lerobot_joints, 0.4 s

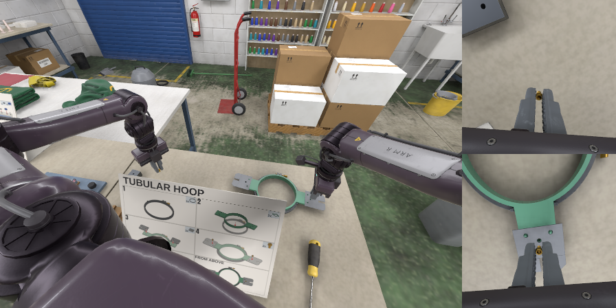R joints 100 -4 -129 59 -59 28 -125, 576 -5 59, 0 0 -100, 97 23 0, 8. L joints 84 98 -94 99 -79 -1 -9, 333 542 77, 0 1 -100, 99 -17 0, 8. Torso joints 786. Base. Head 34 46. Camera 122 49 628, 57 39 -72, 56 -83 0
{"right_j1.pos": 100.1, "right_j2.pos": -4.3, "right_j3.pos": -129.2, "right_j4.pos": 59.1, "right_j5.pos": -59.0, "right_j6.pos": 28.0, "right_j7.pos": -125.4, "right_grip.pos": 7, "left_j1.pos": 83.6, "left_j2.pos": 97.8, "left_j3.pos": -94.5, "left_j4.pos": 99.0, "left_j5.pos": -79.1, "left_j6.pos": -1.4, "left_j7.pos": -8.5, "left_grip.pos": 7, "t1.pos": 785.9, "forward.pos": 0.0, "left.pos": 0.0, "turn_left.pos": 0.0, "pan.pos": 34.3, "tilt.pos": 45.9}

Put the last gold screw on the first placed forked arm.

{"right_j1.pos": 100.1, "right_j2.pos": -4.3, "right_j3.pos": -129.2, "right_j4.pos": 59.2, "right_j5.pos": -59.0, "right_j6.pos": 28.0, "right_j7.pos": -125.3, "right_grip.pos": 0, "left_j1.pos": 83.0, "left_j2.pos": 87.6, "left_j3.pos": -92.1, "left_j4.pos": 104.9, "left_j5.pos": -81.3, "left_j6.pos": -3.0, "left_j7.pos": 24.0, "left_grip.pos": 0, "t1.pos": 785.9, "forward.pos": -0.2, "left.pos": 0.2, "turn_left.pos": 0.0, "pan.pos": 34.3, "tilt.pos": 45.9}
